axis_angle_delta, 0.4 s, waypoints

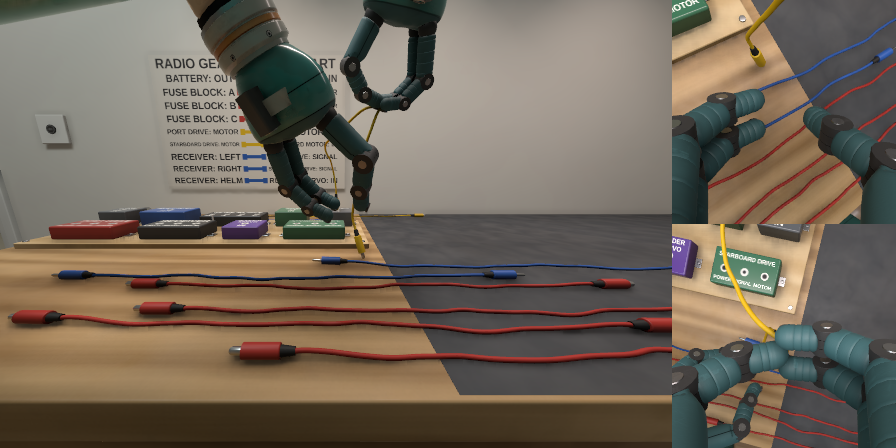R 516 -57 207, 39 15 -91, 27 -96 -4, 0, tips 0 -6 129, 12 3 130, -12 4 131. L 446 -7 93, 34 -46 -82, -55 -80 22, 26, tips 0 22 146, 12 -21 147, -12 -21 146. Base. Head 0 13. Camera 190 0 124, 98 0 -22, 0 -100 0

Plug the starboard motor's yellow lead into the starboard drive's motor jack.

right position: 0.0 0.0 0.0; gripper: 0.0; thumb: 0.0 0.5 -0.3; index: 0.0 -0.3 -0.2; middle: 0.0 -0.3 -0.2
left position: 3.2 1.3 -2.6; rotation: -0.16 0.31 -0.94 26.7; gripper: 2.7; index: 0.0 0.0 -0.1; middle: 0.0 0.0 0.0
base: 0.0 0.0 0.0
